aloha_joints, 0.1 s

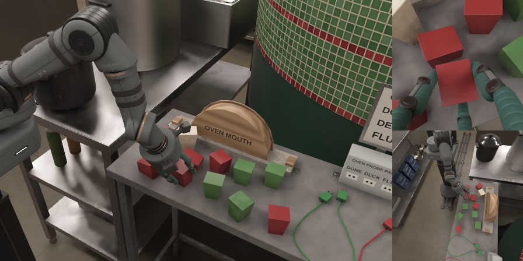R joints -70 52 49 118 86 31 -11, 452 395 47, 9 49 -86, 92 29 26, 58. Torso joints 935. Base. Camera 854 -283 819, -37 70 -62, 87 49 3
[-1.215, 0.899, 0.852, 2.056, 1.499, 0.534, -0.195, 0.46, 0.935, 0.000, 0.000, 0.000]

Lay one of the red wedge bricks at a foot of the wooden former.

[-1.219, 0.903, 0.847, 2.059, 1.503, 0.533, -0.197, 0.35, 0.935, 0.000, 0.000, 0.000]
